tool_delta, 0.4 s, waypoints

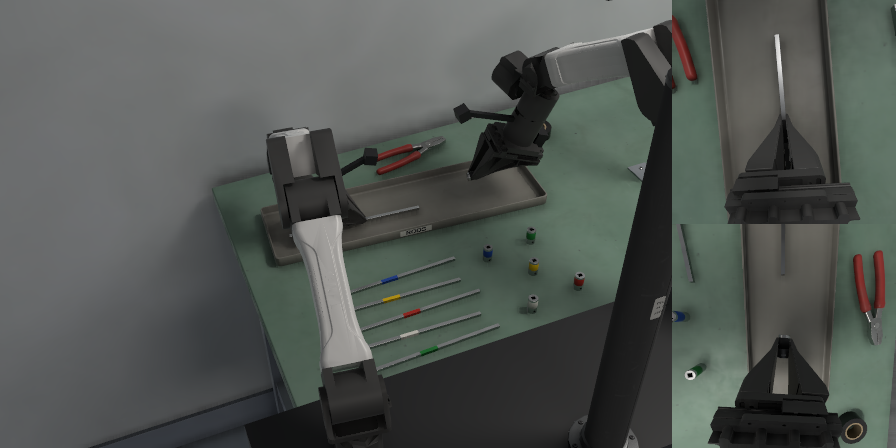R 193 918 1177, -37 93 2, -17 -9 98, 15. L -21 971 1125, 43 88 19, 26 9 -96, 5. Camera 989, -5 66 75, 100 7 0

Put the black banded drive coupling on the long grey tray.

R500500500500500500495 L501498500501501500517
